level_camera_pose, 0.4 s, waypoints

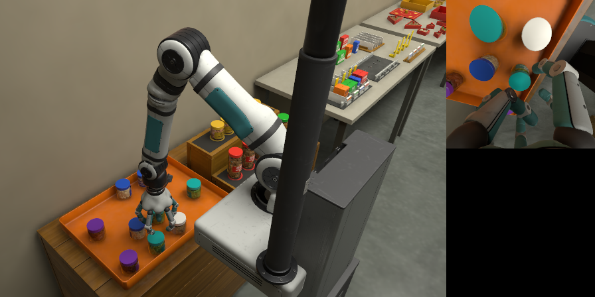R -187 1006 891, 0 100 1, 28 1 -96, 63, tips 0 28 100, 43 -14 147, 26 37 147, -26 37 146, -43 -14 147. Base. Camera 1141, 2 61 79, 100 -4 0
R453751473500600501528501404063t500500500i500500500m500500500r500500500l500500500 B500500500

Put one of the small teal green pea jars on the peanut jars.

R451756466499600500534500406063t500500501i500500501m501500500r499500500 B500499500
